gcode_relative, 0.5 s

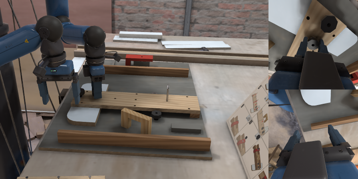R 321 -160 948, 6 2 -100, 95 31 6, 90. L 325 58 866, 0 0 -100, -63 78 0, 36. Base. Camera 829 -846 1411, -32 83 -46, 93 37 2

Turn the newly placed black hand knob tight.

T2 G91 G1 X-0.4 Y-0.2 Z-1.1 A0.2 B-0.4 C-32.2 S27.4
